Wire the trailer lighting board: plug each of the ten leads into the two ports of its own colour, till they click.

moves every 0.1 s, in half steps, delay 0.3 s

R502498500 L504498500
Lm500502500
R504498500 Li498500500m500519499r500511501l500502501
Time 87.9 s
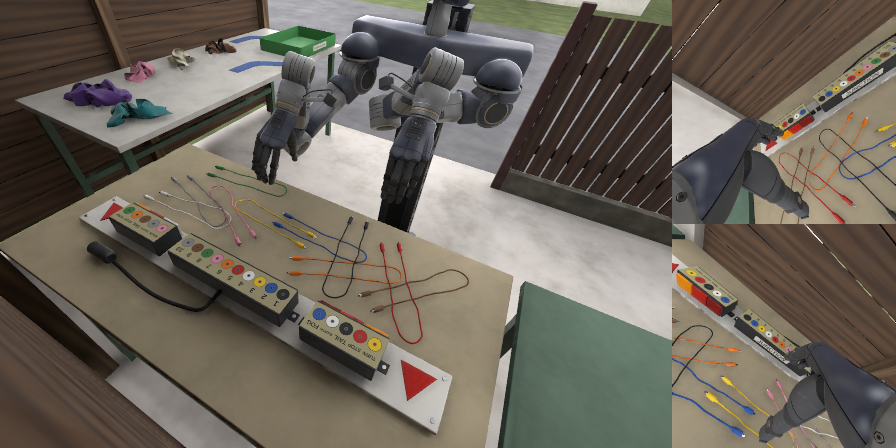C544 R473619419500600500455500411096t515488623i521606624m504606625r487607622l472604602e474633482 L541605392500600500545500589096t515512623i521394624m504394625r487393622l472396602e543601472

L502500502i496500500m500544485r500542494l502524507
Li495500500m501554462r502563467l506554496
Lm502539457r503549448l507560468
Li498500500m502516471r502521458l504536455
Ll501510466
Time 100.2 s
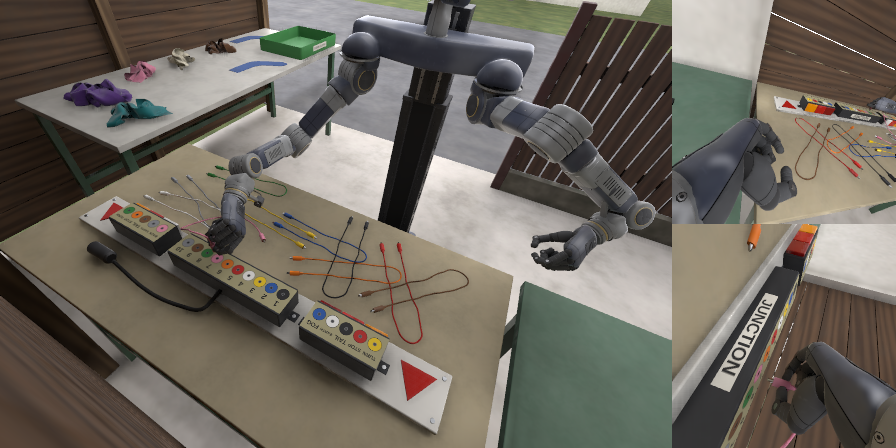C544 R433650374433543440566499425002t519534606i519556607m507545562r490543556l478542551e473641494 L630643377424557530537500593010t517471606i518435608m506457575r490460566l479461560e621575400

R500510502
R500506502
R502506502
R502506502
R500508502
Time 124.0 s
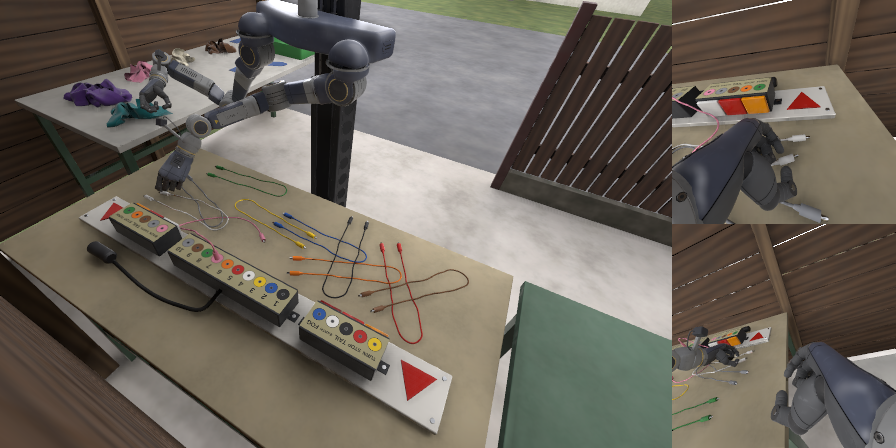C544 R341642537557558442429500430011t517529606i518566608m506544575r490540566l478539560e397652585 L366672459455589506513500599010t517471606i518435608m506457575r490460566l479461560e455619531

L502520496
L500514498
Le496498496
Lt500501500
hold
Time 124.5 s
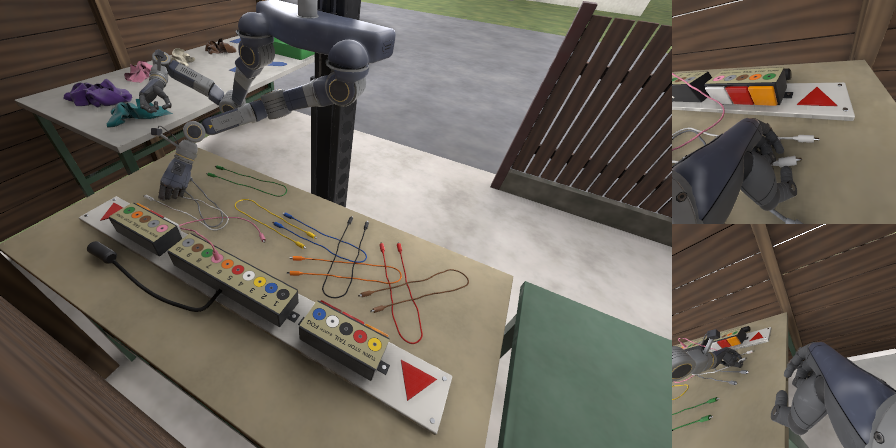C544 R341642537557558442429500430011t517529606i518566608m506544575r490540566l478539560e397652585 L366678456455589499497500600010t517471606i518435608m506457575r490460566l479461560e455624526

hold
hold
Lt500501501
Lt500496501i500505501
Li500505500
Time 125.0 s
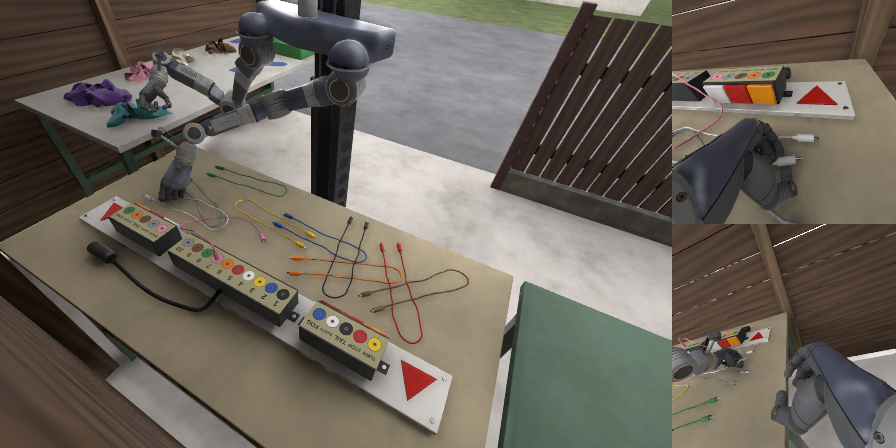C544 R341642537557558442429500430011t517529606i518566608m506544575r490540566l478539560e397652585 L366679456455589499498500600011t517471606i518435608m506457575r490460566l479461560e454624526

Lt500496500i500505500
Li501505500
Lt500498500i501505500
Lt500498500i501505500
Lt500498499i500503498m500500499l500500499
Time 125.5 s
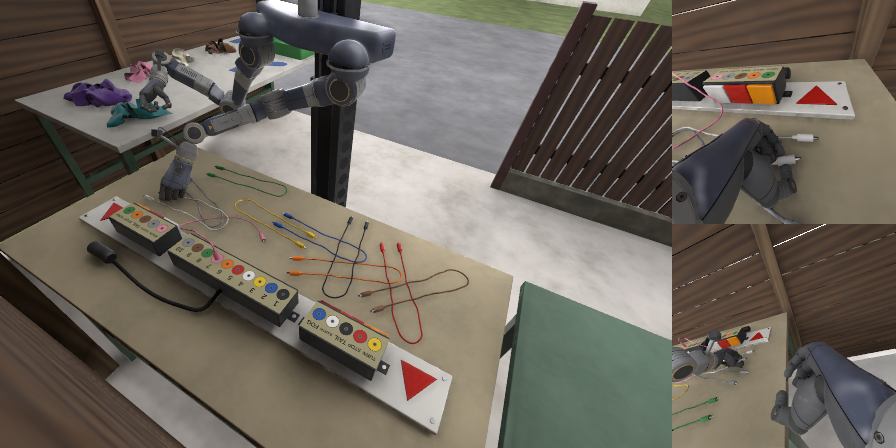C544 R341642537557558442429500430011t517529606i518566608m506544575r490540566l478539560e397652585 L366679456455589499498500600005t518468606i518439608m506457574r490460566l479461560e454624526

Lt501494496i501507495m500500497r500500497l500500497
Lt501490494i502510493l501500497
Lt500494497i501506497m500500497r500500497
Lt499498499i500502499m500500497r500500497l501499498
Lm500500497l501500498
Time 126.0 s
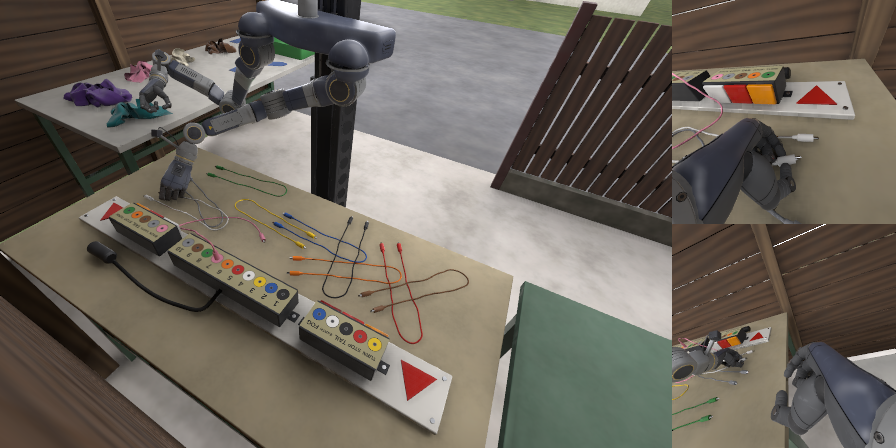C544 R341642537557558442429500430011t517529606i518566608m506544575r490540566l478539560e397652585 L366679456455589499498500600002t518467606i519443607m506457573r490460565l478461558e454624526

Lm500500497r500500497l500500498
Lm500500497r500500497l500500498
Lt500496498i501506498m500500497l500500498
hold
Lm500500497r500499498l500499498
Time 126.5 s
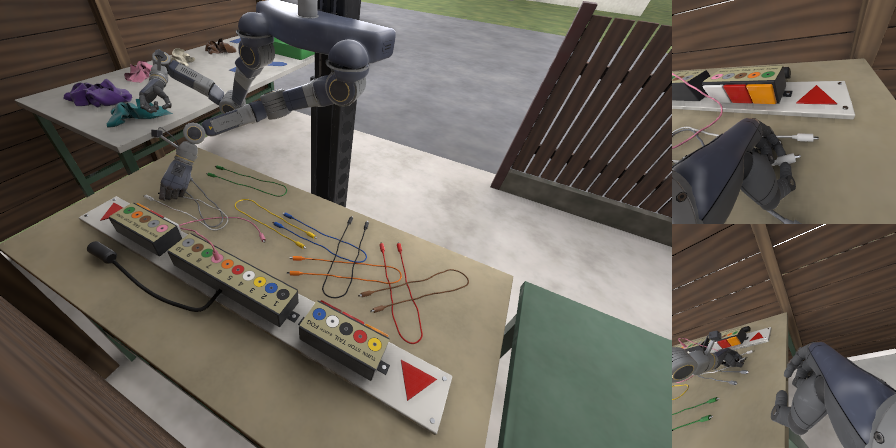C544 R341642537557558442429500430011t517529606i518566608m506544575r490540566l478539560e397652585 L366679456455589499498500600001t518466606i518443607m506457568r490460560l479460555e454624526

L504500498
hold
Li501505498m500498499r499499499l500499499
L502502500t499494497i501506497
Lt499493497i501507497r500498499
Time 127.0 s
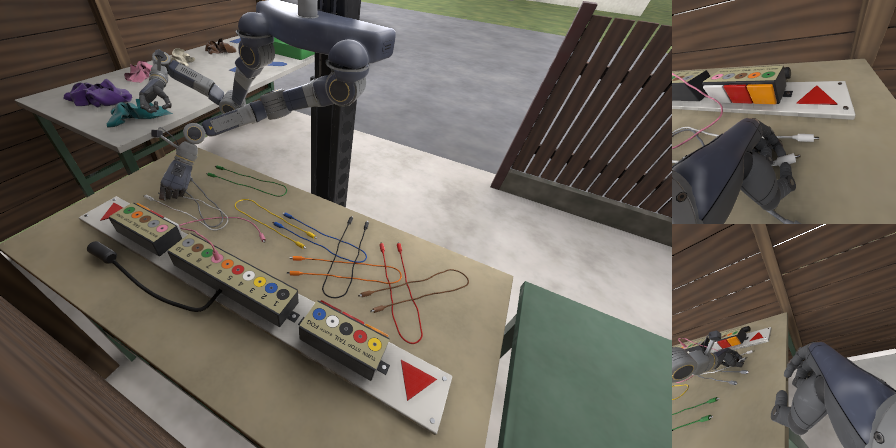C544 R341642537557558442429500430011t517529606i518566608m506544575r490540566l478539560e397652585 L366679456455589499498500600001t518466606i519443607m506457563r490459557l478459551e454624526

L502496500t500491496i502509496
L504472500t500490495i502510495
L502442500t500491496i501508496
L500412500501508494500t500495497i500505498e484446514
L502394498500520486500i501504498e477426512
L509386491498530480500e475416505
L518386482497536474500e476414495
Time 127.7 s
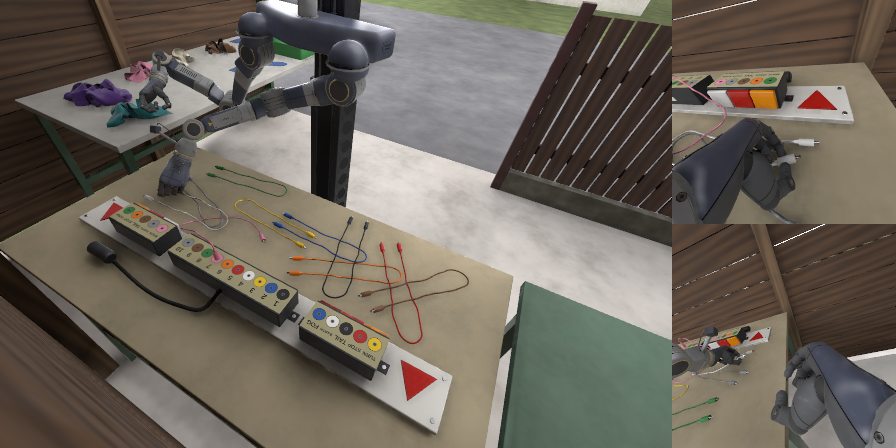C544 R341642537557558442429500430011t517529606i518566608m506544575r490540566l478539560e396652585 L366673456455589499498500600002t518466606i519444607m506455563r490457556l478458551e454621528

L540404464493540469500e479422488
L562428450489544469500e484436484
L573458443487546468500e488454483
L579482440485546468500t501494497i501506497e490464483
L579496440483546470500t501493496i501507496
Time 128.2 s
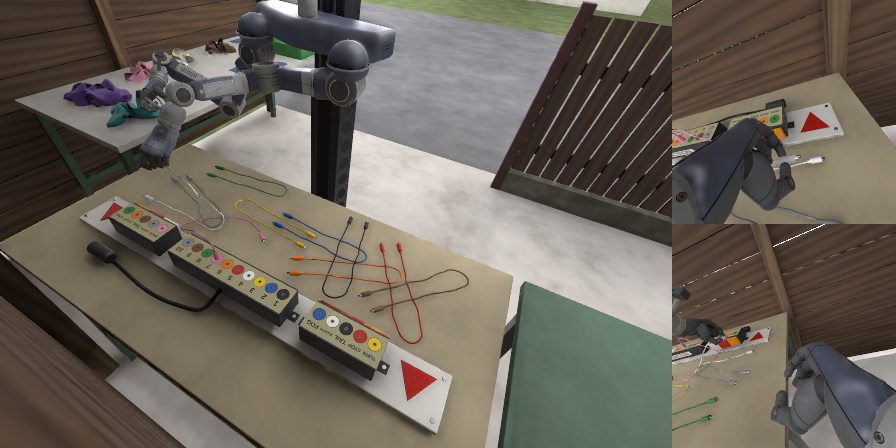C544 R341642537557558442429500430011t517529606i518566608m506544575r490540566l478539560e396652585 L371645452475597506525500597002t518466606i519443608m506455563r490457556l478458551e448600528

L577500442479546472500t501492496i502508496
L576500444477548473500t501491495i502509495
L576500446475548475500t501490495i502510495e495494489
L576500446472548477500i500509495e495496489
L576502448470548479500t500492495i499508496e495502489
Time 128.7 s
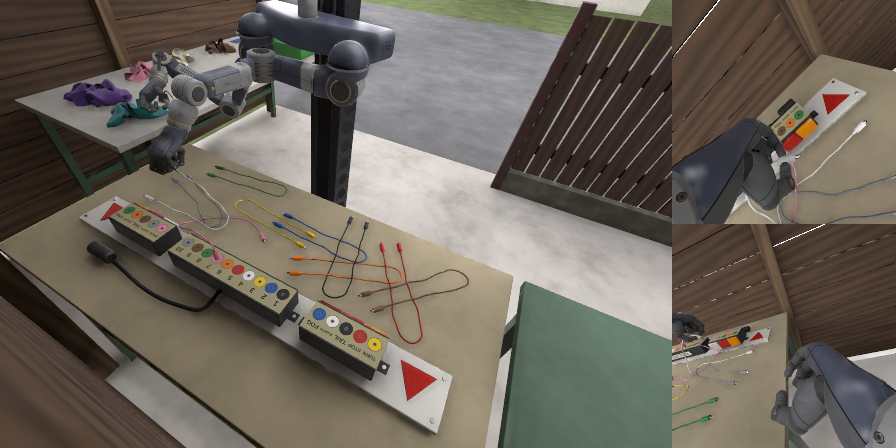C544 R341642537557558442429500430011t517529606i518566608m506544575r490540566l478539560e396652585 L392640436504600496563500578002t518466606i519443607m506455563r490457556l478458551e445591524

L576504448468546482500t500493496i499506497e495510489
L578504448467546484500t500495498i501504499
L582504449467548486500i501504498
L582502447465548490500
L585504443464548494500t501495497i501505497e489558438
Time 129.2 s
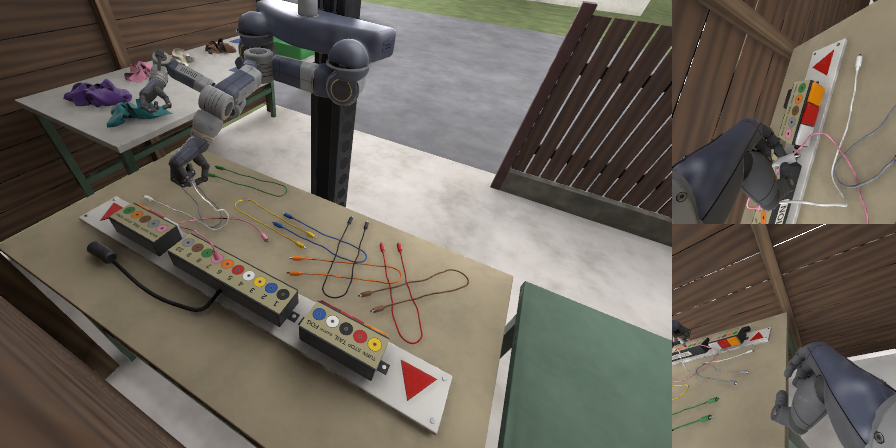C544 R341642537557558442429500430011t517529606i518566608m506544575r490540566l478539560e397652585 L412640420516593466590501543002t518466606i519444607m506455563r490457556l478458551e444591521

L585504441466548498500e489558414
L589504437466546500500e494556393
L592504434466546502500t501493496i501506497e504558370
L592502428467544506500t500492496i501507496e525564348
L587502417469542509500t500491495i501508495e555584341
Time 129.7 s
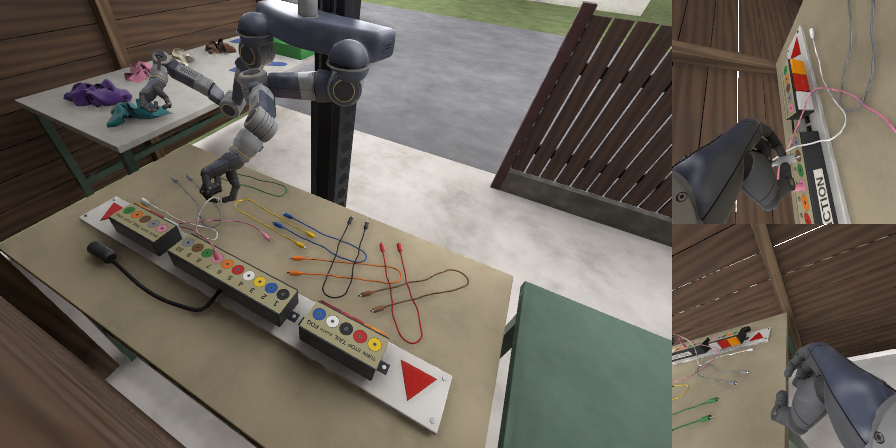C544 R341642537557558442429500430011t517529606i518566608m506544575r490540566l478539560e397652585 L434641404500576435600500500002t518466606i519443608m506455563r490457556l478458551e441604507

L571502405473538511500t501490495i502509495e581588350
L551506399477532510500t501489494i502510495e592572371
L525514400485522506500e587554407
L502524410491512505500t501488494i500511495e573540438
L491534435e552532467
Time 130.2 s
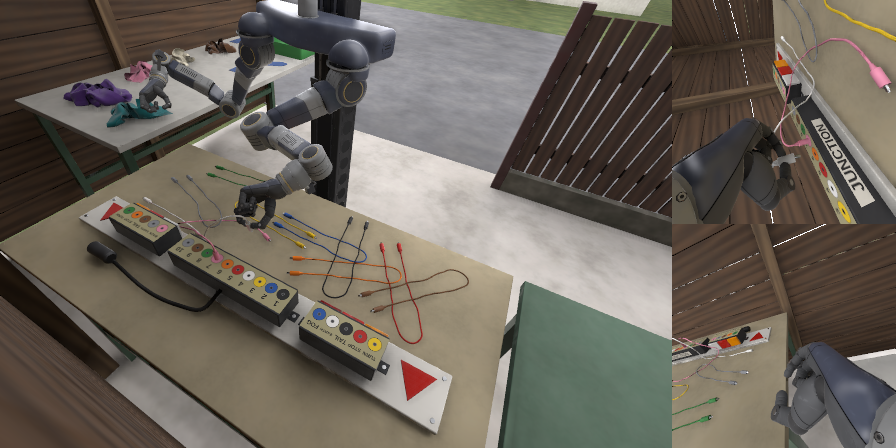C544 R342642537557558442429500430011t517529606i518566608m506544575r490540566l478539560e396652585 L455641382467553421592500462002t518466606i519444607m506455563r490457556l478458551e452624468

L490538463e530520487
L494524483
Lt501489494i502509495
Lt501493496i501506497
Lt501494497i501505498
